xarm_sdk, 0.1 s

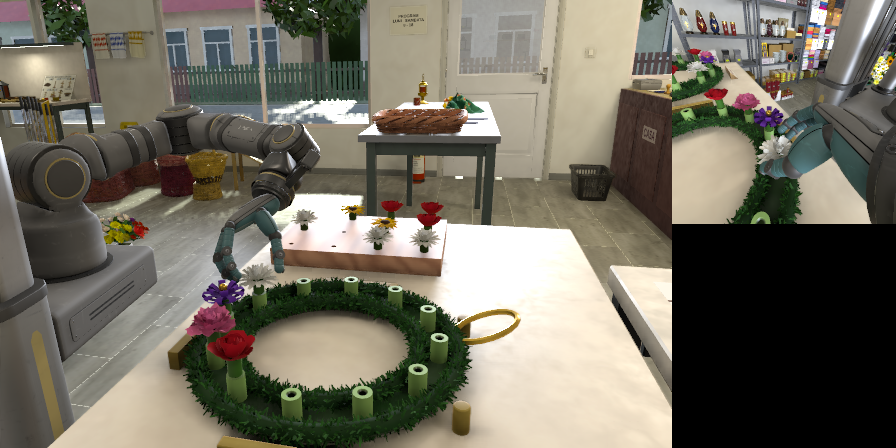R -52 -380 49, -54 -34 -77, -53 85 0, 46, tips 14 9 105, 19 67 105, 3 68 105. Base. Camera -664 -597 317, 94 16 -31, 16 -99 -3
arm.set_servo_cartesian([-52.2, -379.5, 48.6, 179.7, -39.6, -147.6])
arm.set_gripper_position(490)
arm.move_thumb(13.8, 8.7, 104.8)
arm.move_index(18.9, 67.2, 105.5)
arm.move_middle(2.8, 68.3, 105.4)
base.move(0.0, 0.0, 0.0)

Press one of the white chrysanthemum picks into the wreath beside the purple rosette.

arm.set_servo_cartesian([-52.7, -379.8, 46.2, 179.9, -39.7, -147.5])
arm.set_gripper_position(443)
arm.move_index(18.9, 67.3, 105.5)
arm.move_middle(2.8, 68.4, 105.4)
base.move(-0.1, -0.1, 0.0)
